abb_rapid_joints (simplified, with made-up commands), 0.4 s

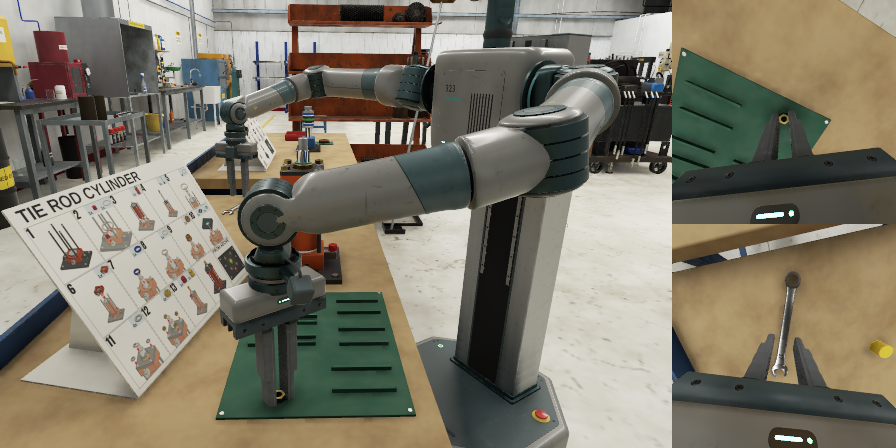R joints 108 82 -123 95 -89 74 -29, 483 -627 45, 0 0 -100, -66 76 0, 34. L joints 84 29 -97 59 -90 78 -55, 764 284 14, 0 0 -100, 100 8 0, 16. Torso joints 637. Base. Camera 962 745 430, -50 -80 -33, -85 53 1
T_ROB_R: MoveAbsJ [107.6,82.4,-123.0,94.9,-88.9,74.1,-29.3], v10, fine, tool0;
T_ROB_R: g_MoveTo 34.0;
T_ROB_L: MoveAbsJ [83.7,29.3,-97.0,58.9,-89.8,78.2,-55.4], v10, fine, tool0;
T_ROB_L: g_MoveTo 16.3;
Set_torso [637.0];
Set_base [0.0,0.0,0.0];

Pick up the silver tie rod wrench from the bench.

T_ROB_L: MoveAbsJ [85.0,30.0,-96.9,61.3,-89.6,79.3,-51.2], v30, fine, tool0;
T_ROB_L: g_MoveTo 0.0;
